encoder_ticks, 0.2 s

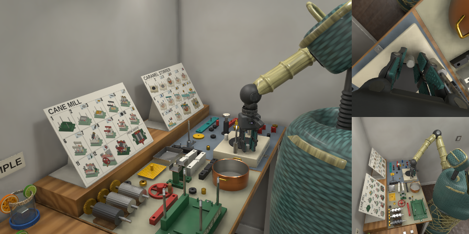R joints 149 39 35 134 -61 -57 92, 520 -174 70, 0 0 -100, 46 89 0, 29. Torso joints 510. Base. Camera -284 712 632, 79 -51 -34, -55 -83 -3
3740,2491,2447,3568,1350,1397,3090,29,510,0,0,2048

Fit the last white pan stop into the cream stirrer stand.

3740,2491,2448,3567,1351,1396,3090,31,510,0,0,2048
